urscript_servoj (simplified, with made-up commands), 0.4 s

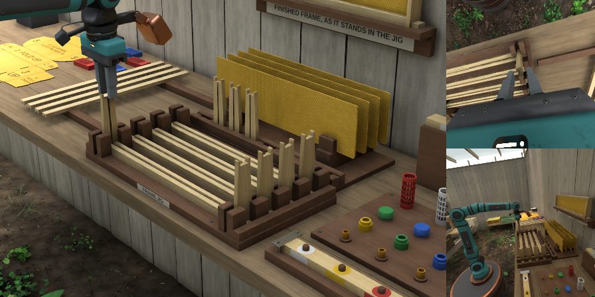R joints 0 -3 101 0 81 17, 626 -4 980, 2 0 -100, 31 95 0, 26. Base. Camera -499 -1037 1550, 76 50 -43, 54 -84 -2
servoj([0.0055, -0.0595, 1.7681, -0.0038, 1.4147, 0.3051])
rq_move(195)
set_base([0.000, 0.000, 0.0000])

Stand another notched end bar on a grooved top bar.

servoj([0.0566, 0.0200, 1.5732, -0.0059, 1.5393, 0.6597])
set_base([0.000, 0.000, -0.0001])
